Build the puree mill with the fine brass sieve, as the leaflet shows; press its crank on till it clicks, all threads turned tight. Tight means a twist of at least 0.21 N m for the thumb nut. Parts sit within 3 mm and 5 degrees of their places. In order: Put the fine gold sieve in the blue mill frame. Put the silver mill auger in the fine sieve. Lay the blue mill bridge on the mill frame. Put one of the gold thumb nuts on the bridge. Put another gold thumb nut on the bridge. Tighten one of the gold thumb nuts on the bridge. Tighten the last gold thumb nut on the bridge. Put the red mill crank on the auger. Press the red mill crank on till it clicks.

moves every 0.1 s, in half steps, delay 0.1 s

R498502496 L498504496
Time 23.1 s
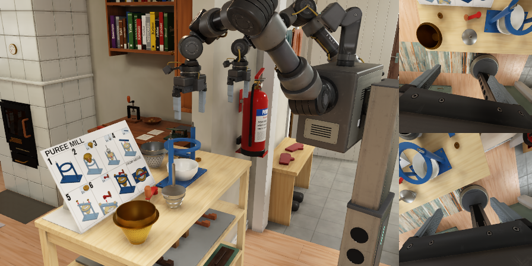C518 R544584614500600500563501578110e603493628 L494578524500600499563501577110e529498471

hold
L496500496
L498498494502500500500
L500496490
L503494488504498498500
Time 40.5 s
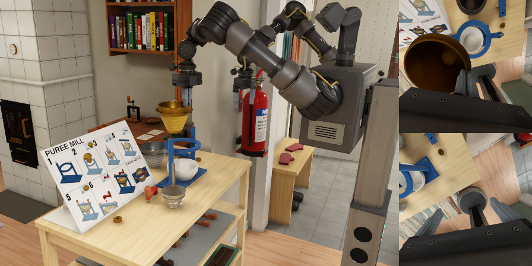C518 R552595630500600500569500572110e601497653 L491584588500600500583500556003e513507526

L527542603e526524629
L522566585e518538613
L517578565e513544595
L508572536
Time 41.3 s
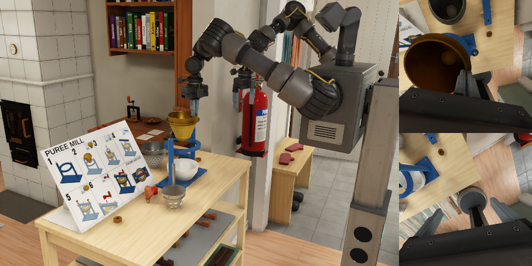C518 R552595630500600500569500572110e601497653 L496602608500600500583500556003e513519544

hold
hold
hold
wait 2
L500500496
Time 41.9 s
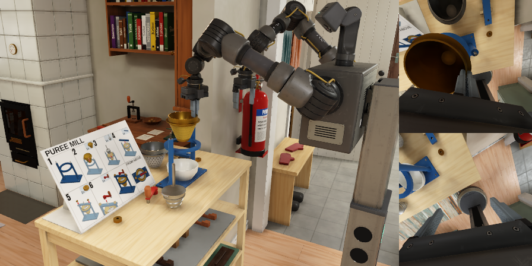C518 R552595630500600500569500572110e601497653 L497602608500600500583500556003e512519544

L500498494
hold
hold
hold
L498524498
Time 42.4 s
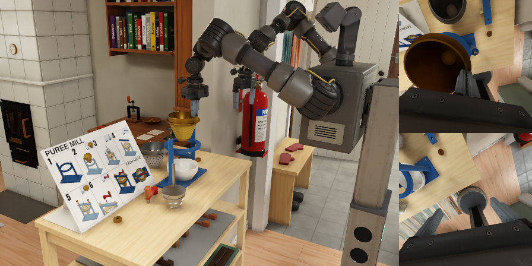C518 R552595630500600500569500572110e601497653 L497602607500600500583500556003e512519544

L498546498
L498568498
L496570498
L496572496
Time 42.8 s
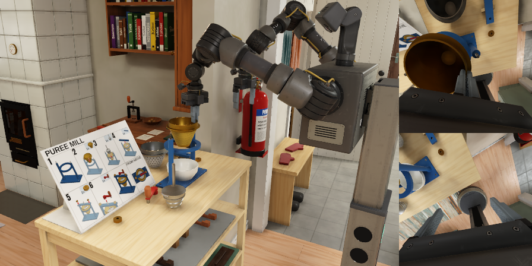C518 R552595630500600500569500572110e601497653 L497612608500600500583500556003e509525545

L496564496e504532536
L498552496e510522539
L498540498
L500532498
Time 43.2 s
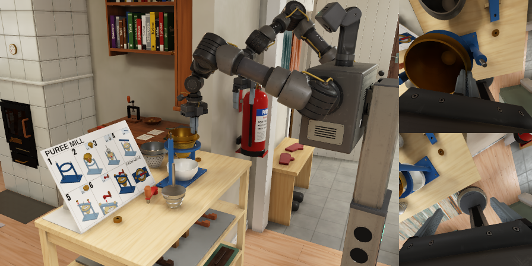C518 R552595630500600500569500572110e601497653 L496622607500600500583500556003e508531546

L498530498
L498530496
L498528496
L498520496
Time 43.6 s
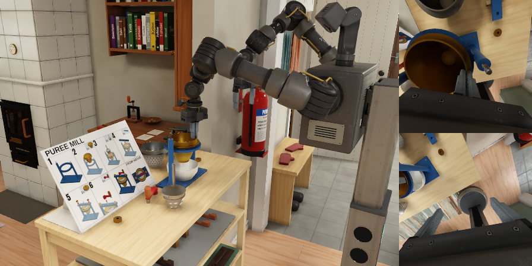C518 R552595630500600500569500572110e601497653 L496627608500600500583500556003e507534547

hold
hold
L500504498500500500521
hold
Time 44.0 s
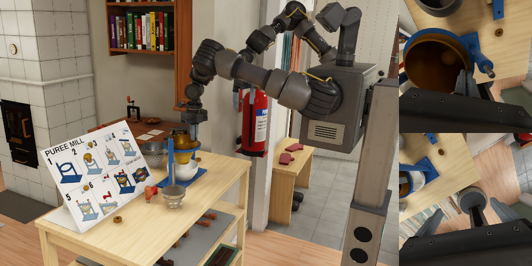C518 R552595630500600500569500572110e601497653 L496628607500600500583500556008e506535547

hold
hold
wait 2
L496474494
L495450484
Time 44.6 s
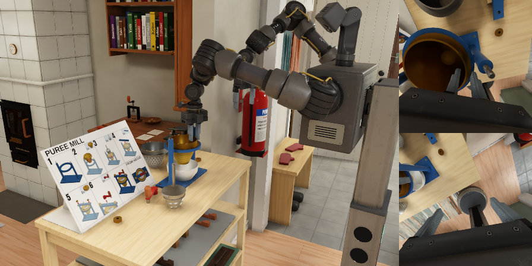C518 R552595630500600500569500572110e601497653 L496628607500600500583500556024e507535547

L486438451
L478454415500500500522e498454450
R498500496 L469474388e489464429
L466492378e488474421
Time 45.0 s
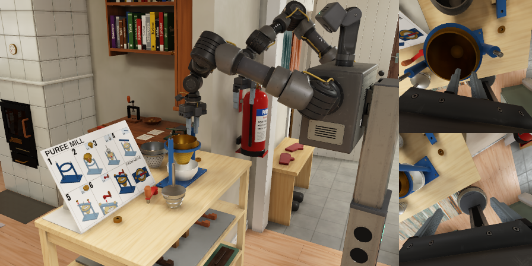C518 R552595631500600500569500572110e601497653 L494618598499600500583500556031e505529538

L464504376e486486417
L466504378e492488420
L466504378e492498420
L468502378e492508414
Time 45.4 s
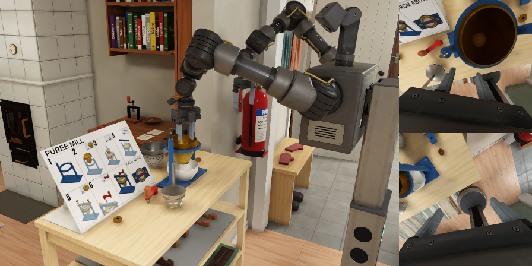C518 R552595630500600500569500572110e601497653 L487618572500600500583500556046e501527512

L468504378e498508416
L466504376e506502420
L466506380e512498428
L469506394e511498438
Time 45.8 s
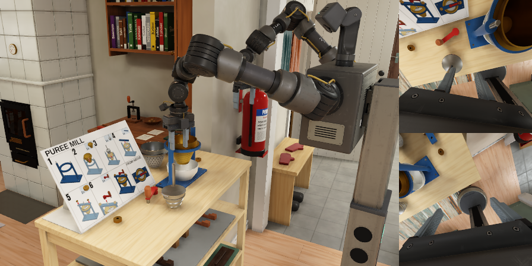C518 R552595630500600500569500572110e601497653 L481618549500600500583500556046e501530491

L478520425e506502466
L486530457
L493530482
hold
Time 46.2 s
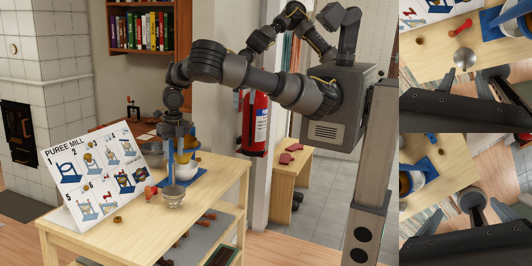C518 R552595630500600500569500572110e601497653 L478622539500600500583500556046e502532484

L498506498
hold
hold
hold
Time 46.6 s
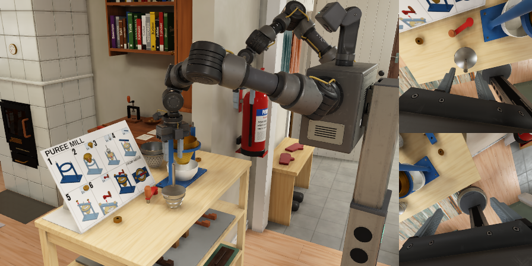C518 R552595630500600500569500572110e601497653 L478622538500600500583500556046e502533483

L496504500
hold
L496504502
hold
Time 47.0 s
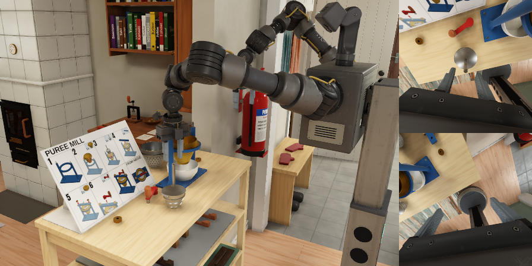C518 R552595630500600500569500572110e601497653 L478623539500600500583500556046e502533484

hold
hold
L498524498500500500479
L500546496
L500558496e485534519
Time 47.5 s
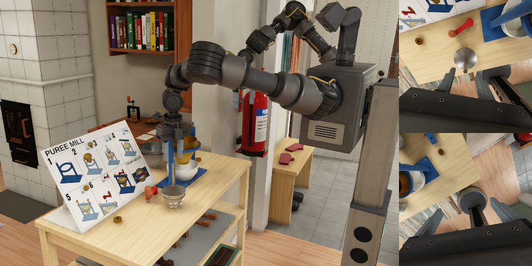C518 R552595630500600500569500572110e601497653 L478625539500600500583500556035e501535484

L500554496502500498500
L498548498
L498542500
L498528500
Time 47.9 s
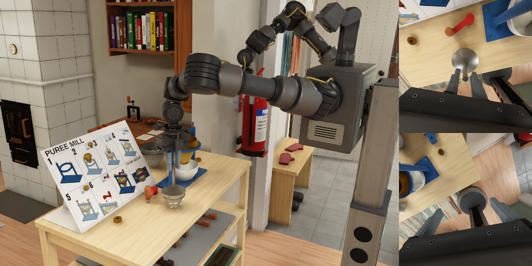C518 R552595630500600500569500572110e601497653 L478634538500600500583499556025e499542484

hold
hold
L498502498500500500475
hold
